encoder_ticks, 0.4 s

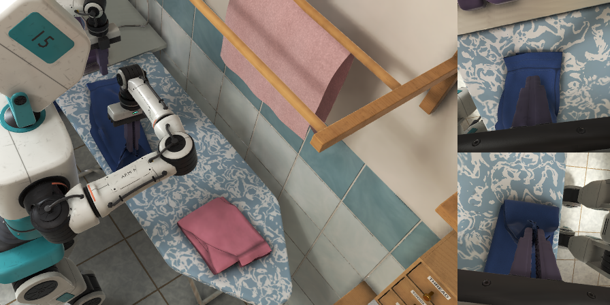R joints 101 3 -96 95 105 -93 0, 351 21 115, -8 -16 -98, -100 -1 8, 7. L joints 54 73 -46 108 -92 99 123, 409 376 89, 0 -10 -99, 100 4 0, 0. Torso joints 374. Base. Camera -20 -817 1361, 40 44 -80, 84 -52 14
3201,2079,957,3124,3247,987,2044,7,2658,2874,1530,3271,1000,3173,3453,0,374,0,0,2048

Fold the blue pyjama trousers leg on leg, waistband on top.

3165,1978,928,3020,3227,983,2040,4,2658,2874,1530,3271,1001,3172,3452,0,374,0,0,2048
